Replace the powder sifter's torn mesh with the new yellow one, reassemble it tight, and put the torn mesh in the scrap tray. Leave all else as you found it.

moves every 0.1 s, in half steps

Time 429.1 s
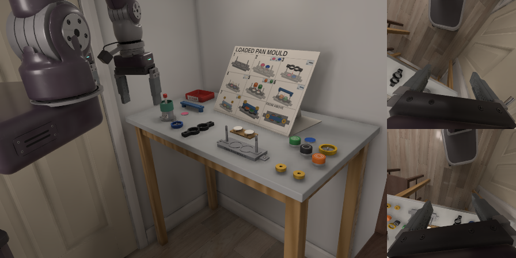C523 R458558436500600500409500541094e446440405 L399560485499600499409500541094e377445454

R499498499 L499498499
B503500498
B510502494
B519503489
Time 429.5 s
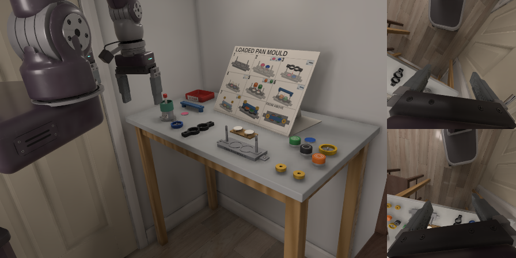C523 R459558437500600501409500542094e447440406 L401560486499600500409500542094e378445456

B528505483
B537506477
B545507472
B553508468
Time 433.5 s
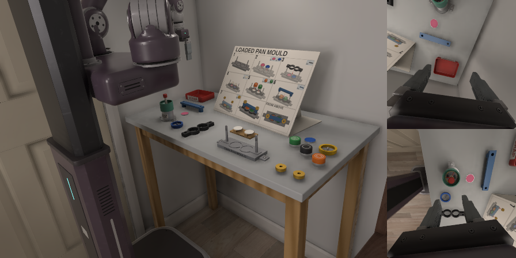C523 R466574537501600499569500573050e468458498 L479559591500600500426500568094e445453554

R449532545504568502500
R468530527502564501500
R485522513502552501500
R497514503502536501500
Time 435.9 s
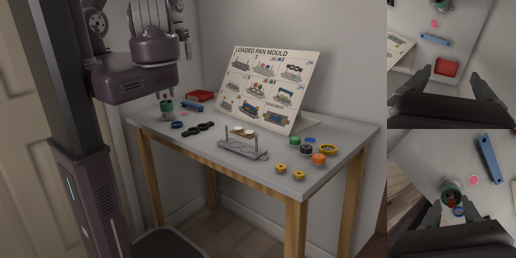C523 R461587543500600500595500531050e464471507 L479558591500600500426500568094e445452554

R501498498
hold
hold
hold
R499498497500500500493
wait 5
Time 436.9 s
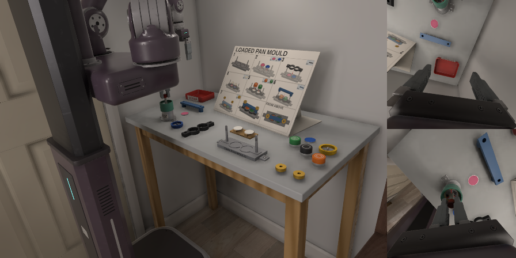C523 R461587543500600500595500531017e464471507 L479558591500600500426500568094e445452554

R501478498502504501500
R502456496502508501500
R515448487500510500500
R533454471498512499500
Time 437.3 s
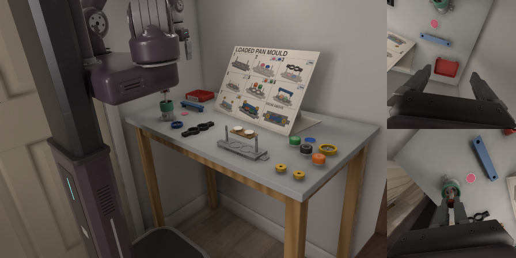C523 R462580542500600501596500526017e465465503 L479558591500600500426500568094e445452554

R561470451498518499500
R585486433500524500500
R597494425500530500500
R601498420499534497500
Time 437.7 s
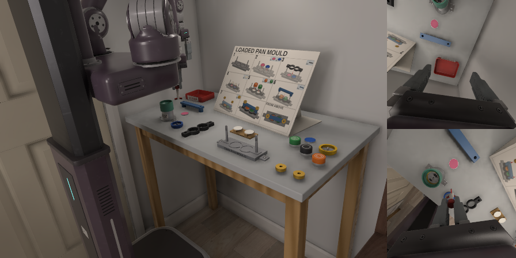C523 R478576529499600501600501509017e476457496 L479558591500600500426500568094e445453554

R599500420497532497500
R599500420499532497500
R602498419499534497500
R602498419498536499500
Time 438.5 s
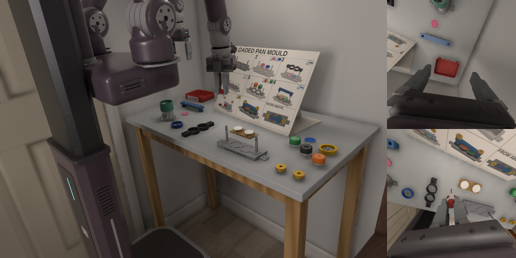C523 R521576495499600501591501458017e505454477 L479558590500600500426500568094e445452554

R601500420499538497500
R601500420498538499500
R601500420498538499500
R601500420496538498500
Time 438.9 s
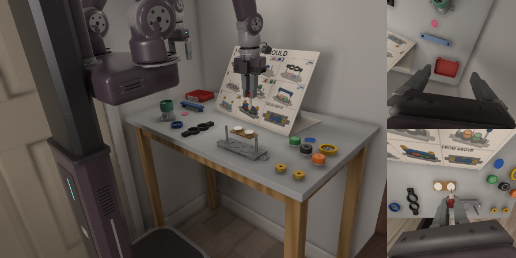C523 R543576478499600501575502434017e517456465 L479558590500600500426500568094e445452554

R600500422497538497500
R603500421499536497500 L498498499
R600500422498534499500
R601500420498534499500
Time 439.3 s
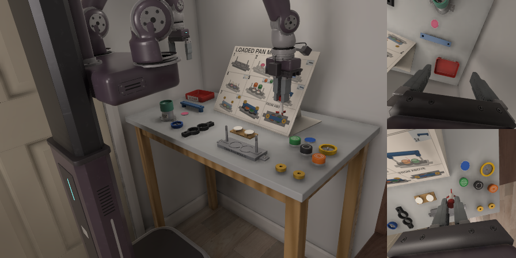C523 R565576461499600501554501416017e528461454 L479558590500600500426500568094e445452554

R601500420499532497500
R598502423499530497500
R590518431497528497500
R576538442497524497500
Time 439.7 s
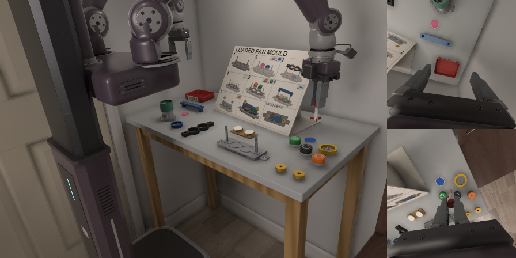C523 R583576446499600501536501407017e538471444 L479558590500600500426500568094e445452554

R548554462499522497500
R522558481499520497500
R505544494499514497500
R498526499498510499500
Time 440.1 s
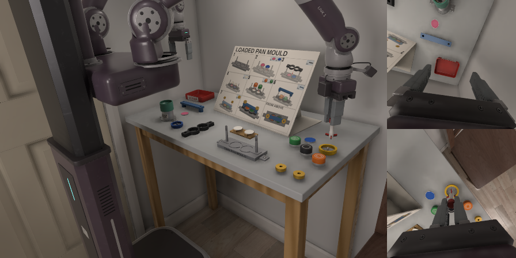C523 R592589439500600500520500402017e544483441 L479558590500600500426500568094e445452554

R497512501500506500500
hold
hold
hold
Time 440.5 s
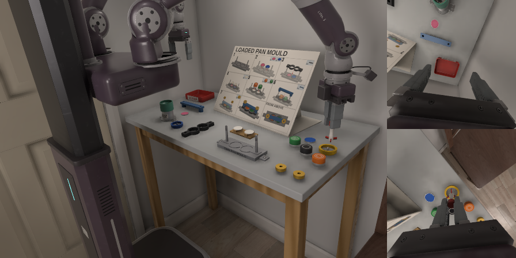C523 R592591439500600500518500402017e544484441 L479558590500600500426500568094e445452554

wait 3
R495496502
hold
hold
R497496501
hold
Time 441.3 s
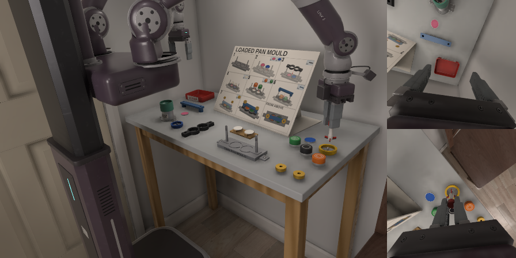C523 R592590439500600500518500402017e544484441 L479558590500600500426500568094e445452554

R497498501
R493512497
R489528495
R491532496
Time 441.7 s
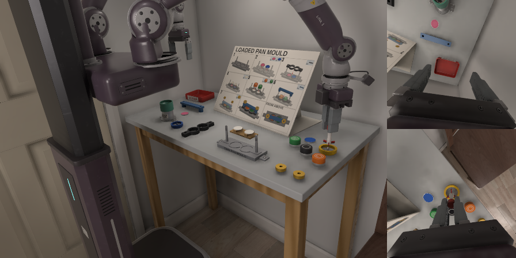C523 R591595439499600500518501402017e544486441 L479558590500600500426500568094e445452554

R494526499
R496520500499502497500
R496516500
R496508498
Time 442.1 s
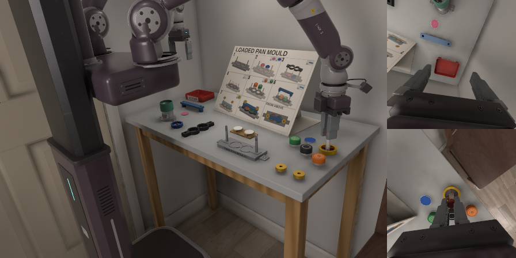C523 R591599439500600500517500401017e545490441 L479558590500600500426500568094e445452554

R498502499500500500500
hold
hold
R497500501500500500517
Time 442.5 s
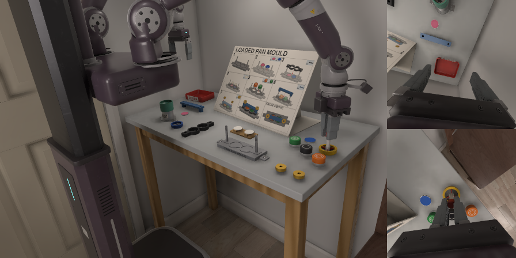C523 R591599439500600500517500401017e545490441 L479558590500600500426500568094e445452554

hold
hold
hold
R498486499500498500500
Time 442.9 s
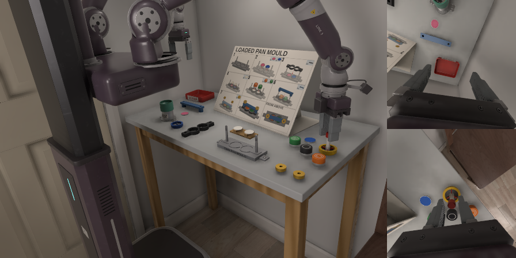C523 R591599439500600500517500402034e545490441 L479558590500600500426500568094e445452554

R498464499500494500500
R490446507500490500500
R471438522500486500500
R447444540500482500540
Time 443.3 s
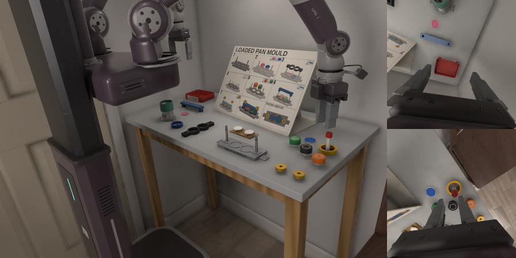C523 R587588442500600500526500403036e542481442 L479558590500600500426500568094e445452554

R421468559500478500540
R405488571500476500525
R398496577500474500500
R397496579501472503500
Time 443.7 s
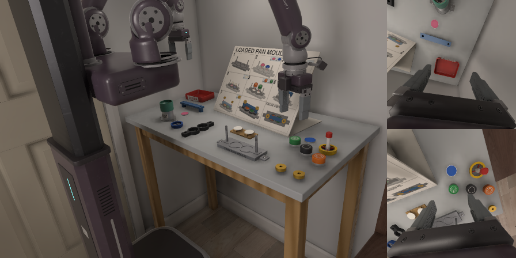C523 R567586458501600500543499410076e534469452 L479558590500600500426500568094e445452554

R398496577501468503500
R398498577502466501500
R398500577502466501500
R399498575499464502500
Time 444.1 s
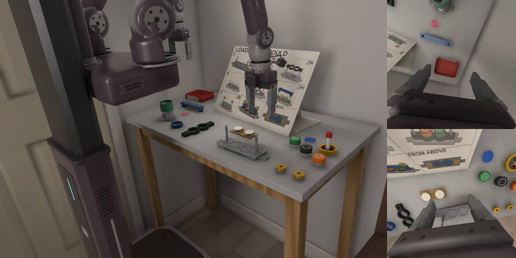C523 R545586475501600500565499424076e525464464 L479558590500600500426500568094e445452554

R398498577499462502500
R398500577502464501500
R398500577502464501500
R396500576501460503500
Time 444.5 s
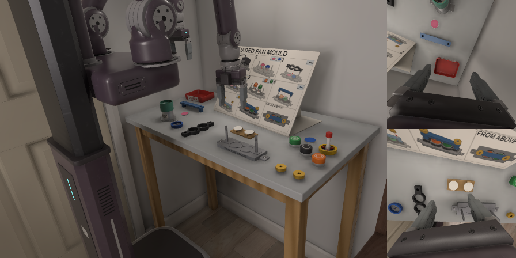C523 R524586492501600499583498445076e512462479 L479558590500600500426500568094e445452554

R398498577501460503500
R399500575501460503500
R398500577501458503500
R398500577503458503500
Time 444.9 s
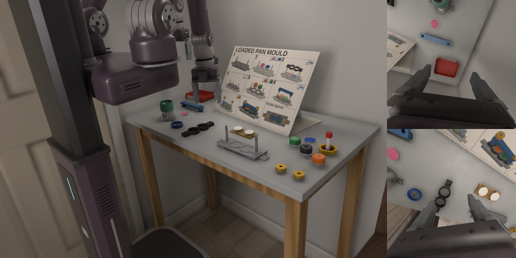C523 R502586509501600499597499475076e496462492 L479558591500600500426500568094e445452554

R397498579503458503500
R398500577502456501500
R398500577502458501500
R398500577501462503500
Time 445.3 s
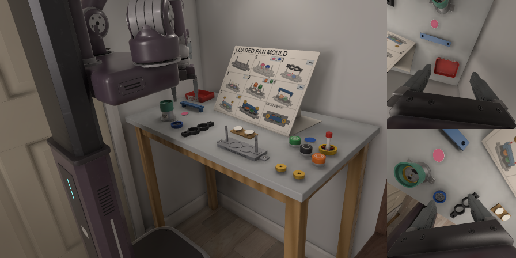C523 R481586527501600499600499506076e479464500 L479558591500600500426500568094e445452554

R398500577501466503500
R404506573501470503500
R418520562501476503500
R441538544501484503500
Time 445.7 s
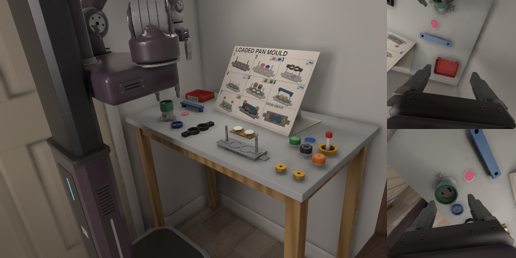C523 R462589541501600499597499526076e466471507 L479558591500600500426500568094e445452554

R471552520503492503500
R491552505503496503500
R499538497502494501500
R499522497502494501471
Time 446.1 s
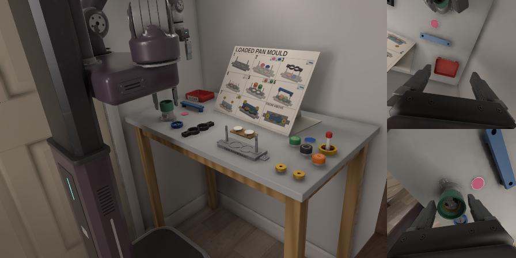C523 R460599543500600499595500530076e463480511 L479558591500600500426500568094e445452554

hold
hold
hold
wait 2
R498500499500456500500
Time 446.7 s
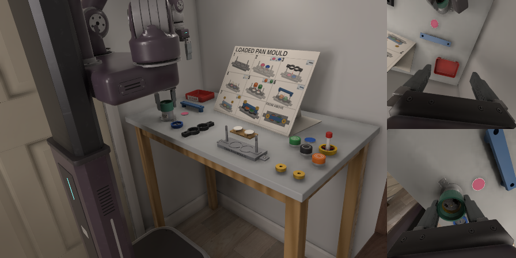C523 R461599543500600500594500535058e463481511 L479558591500600500426500568094e445452554

R498500499502414501500
R498500499502398501500
R498500499501396503500
R498500499501396503500
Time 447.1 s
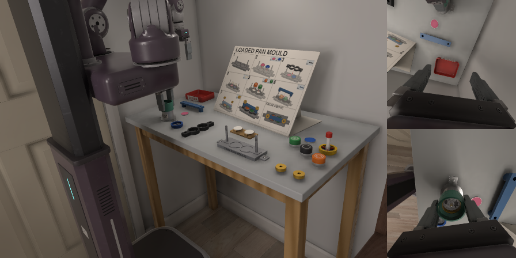C523 R461599543501600500544500590058e463481511 L479558591500600500426500568094e445452554

R498500499499396502500
R498500499499396502500
R498500499499396502500
R498500499499396502500
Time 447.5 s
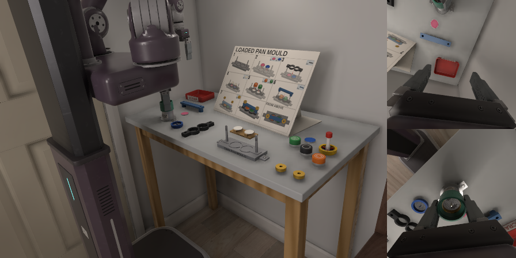C523 R461599543501600501467500595058e463481511 L479558590500600500426500568094e445452554

R498500499499398502500
R498500499499398502500
R498500499497396501500
R498500499497396501500
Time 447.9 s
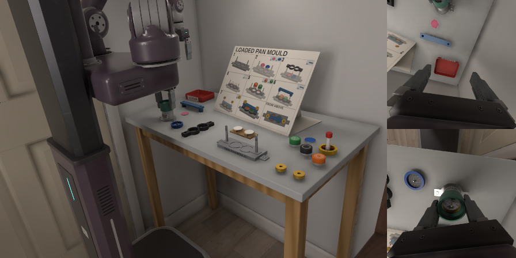C523 R461599543501600501411500545058e463481511 L479558590500600500426500568094e445452554

R498500499497396501500
R498500499497396501500
R498500499497396501500
R498500499497394501500
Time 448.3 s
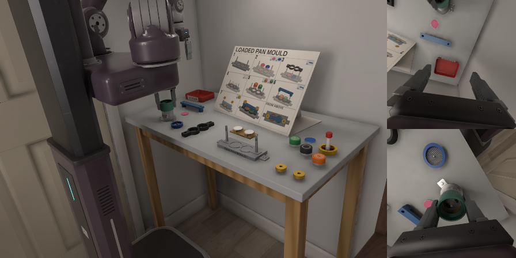C523 R461599543500600501405501468058e463481511 L479558590500600500426500568094e445452554

R496500498497398501500
R496500498497398501500
R496500498498398499500
R496500498498396499500
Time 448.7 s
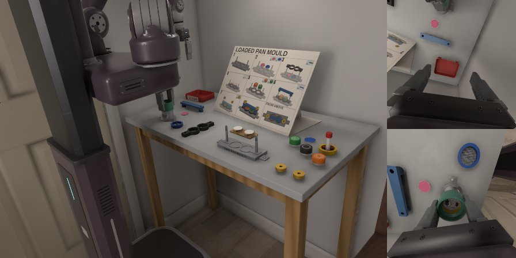C523 R461599543500600501454501411058e463480511 L479558591500600500426500568094e445452554

R496500498498394499500
R496500498498396499500
R496500498498396499500
R496500498498396499500
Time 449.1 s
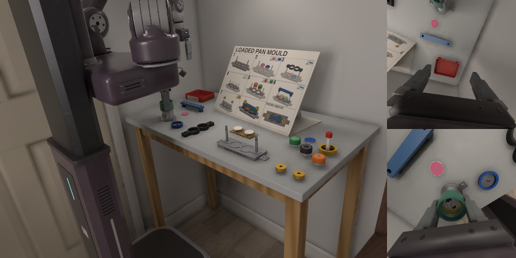C523 R461599543500600501529501404058e463480511 L479558590500600500426500568094e445452554

R496500498498396499500
R496500498498396499500
R496500498498396499500
R496500498500396500500
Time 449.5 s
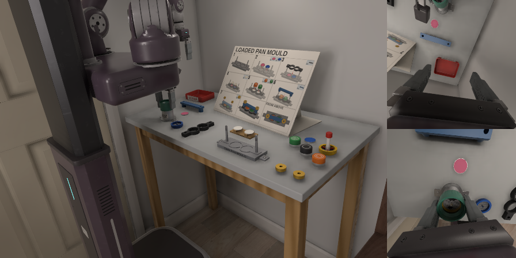C523 R461599543500600500588500453058e463480511 L479558591500600500426500568094e445452554

R496500498500402500510
R496500498500440500509
R496500498500478500500
R501498498
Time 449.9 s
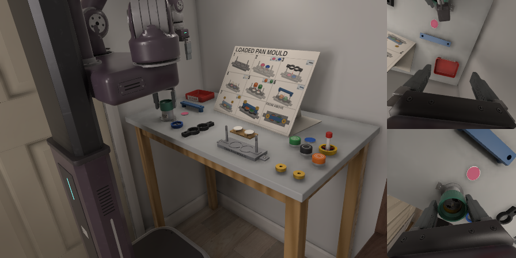C523 R460599543500600500599500488067e463481511 L478558591500600500426500568094e445452554

R502498496500508500500
R502498496500546500500
R501498498500588500500
R499498497501606498500
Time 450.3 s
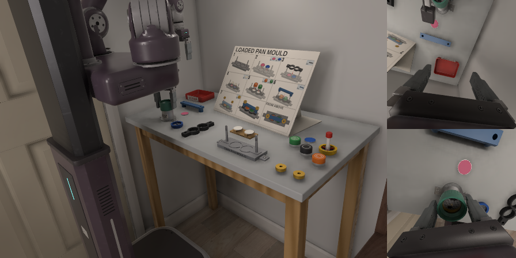C523 R460599543500600500585500447067e463481511 L479558591500600500426500568094e445452554

R499498497501610498500
R499498497500610500500
R501498498500610500500
R501498498500610500500
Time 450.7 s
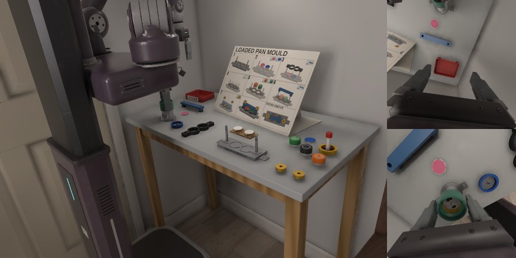C523 R460599543500600500518500402067e463481511 L479558591500600500426500568094e445452554

R501498498500610500500
R499498497501610498500
R499500497499610497500
R499500497500608500500
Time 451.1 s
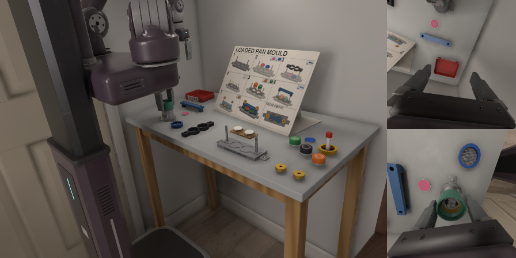C523 R460599543500600500439500421067e463481511 L479558591500600500426500568094e445452554

R501498498500610500500
R501498498500610500500
R499498497500610500500
R499498497500610500500
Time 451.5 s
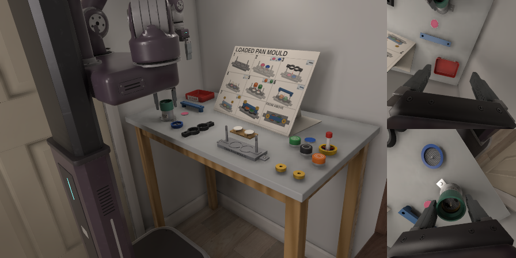C523 R460599543500600500400500492067e463481511 L479558591500600500426500568094e445452554

R499498497501608498500
R501498498501608498500
R501498498500610500500
R501498498500610500500
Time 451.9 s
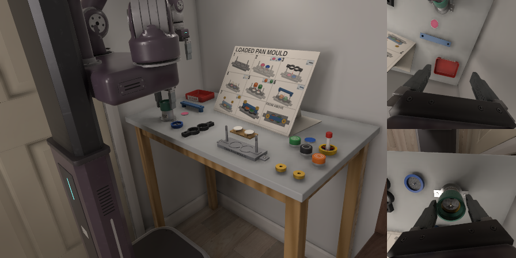C523 R460599543500600500426500567067e463481511 L479558591500600500426500568094e445452554

R499498497500602500500
R499498497500566500500
hold
hold
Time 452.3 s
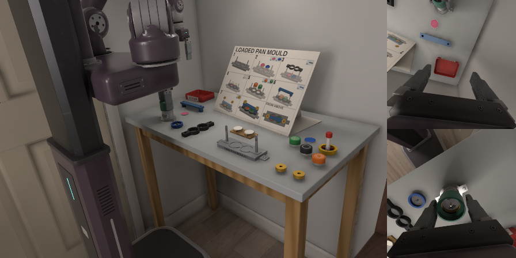C523 R460599543500600499458500591067e463481511 L479558591500600500426500568094e445452554

R500500496500500500480
hold
R499498497
hold
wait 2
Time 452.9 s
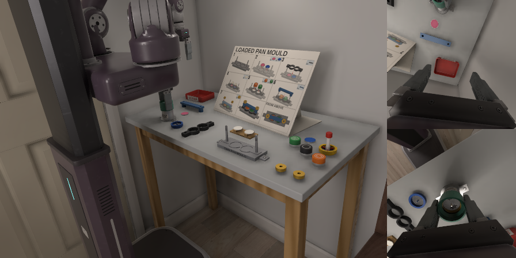C523 R460599543500600499458501591057e463481511 L479558591500600500426500568094e445452554

R500498500502452501500
R500498500502406501500
R500498500502392501500
R498498499502390501500
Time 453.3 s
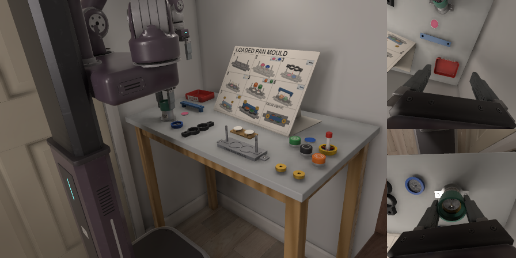C523 R460599543500600499423501564057e463481511 L479558591500600500426500568094e445452554

R497498501501390503500
R497498501501388503500
R497498501501388503500
R497498501501390503500
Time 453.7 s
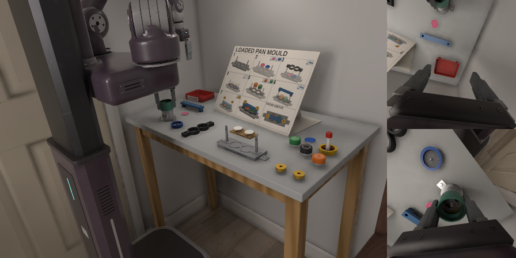C523 R461599543501600500401501487057e463481511 L479558590500600500426500568094e445452554

R497498501498388504500
R496498500498388504500
R496498500498388504500
R496498500498388504500
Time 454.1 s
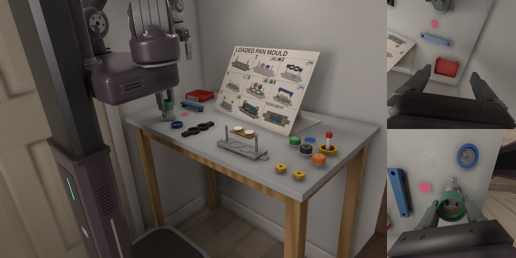C523 R461598543501600501452501412057e463480511 L479558590500600500426500568094e445452554

R496498500498388504500
R496498498497390501500
R496498498497390501500
R496498498497388501500
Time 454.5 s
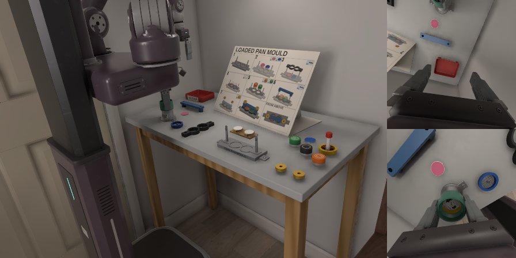C523 R461598543500600501533501405057e463480511 L479558591500600500426500568094e445452554

R496498498497390501500
R496498498498388499500
R496498498498388499500
R497498497498396499510
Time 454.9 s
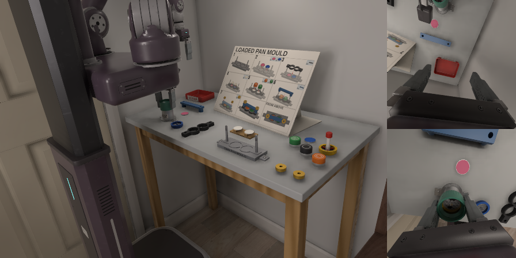C523 R461598543500600501592500460057e463480511 L479558591500600500426500568094e445452554

R497498497498436499500
R497498497498478499500
R499498497500496500500
R501498498500508500500
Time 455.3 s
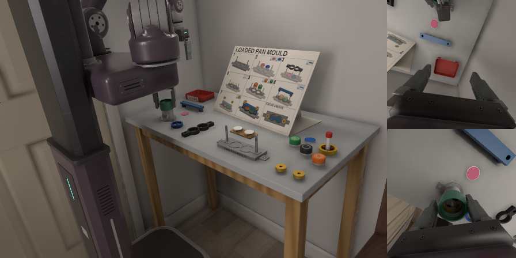C523 R460598543500600500599500488067e463480511 L478558591500600500426500568094e445452554

R501498498500546500500
R501498498500586500500
R501498498501606498500
R499498497501612498500
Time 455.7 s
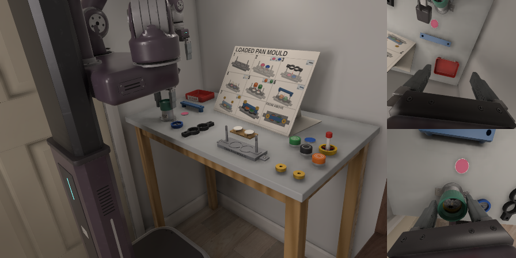C523 R460598544500600500579500439067e463480511 L479558591500600500426500568094e445452554

R499498497500612500500
R501500498500612500500
R501500498500610500500
R499498497501610498500
